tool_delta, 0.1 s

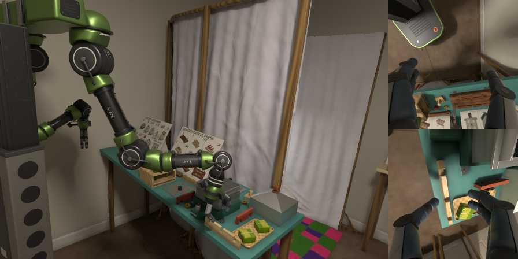R 136 542 829, 26 94 21, 71 -34 62, 54, tips 0 -36 145, 12 35 147, -12 35 147. L -646 432 1325, 0 100 0, -43 0 91, 126, tips 0 75 145, 12 -74 147, -12 -74 147. Base. Camera 1436, 1 23 97, 100 -6 0

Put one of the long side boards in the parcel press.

R500496507502502500499t500500499i500500500m500500500 L500500500
